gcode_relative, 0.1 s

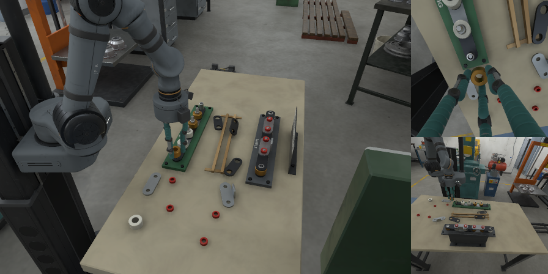R 382 29 945, 0 -1 -100, 98 20 0, 37. Base. Camera 489 -710 1581, -1 78 -62, 100 0 -1

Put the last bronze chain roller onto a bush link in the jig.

G91 G1 X0.7 Y10.5 Z-4.9 A0.0 B0.2 C0.4 S32.3
